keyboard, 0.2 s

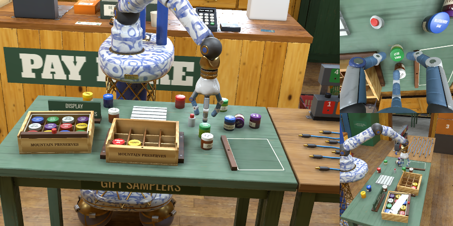R 159 667 1398, 0 100 1, 81 0 -59, 52, tips 0 -34 147, 29 17 146, -29 17 147. Base. Camera 760, 2 43 90, 100 -4 0

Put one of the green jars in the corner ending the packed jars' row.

> d2 f4 e1 x1
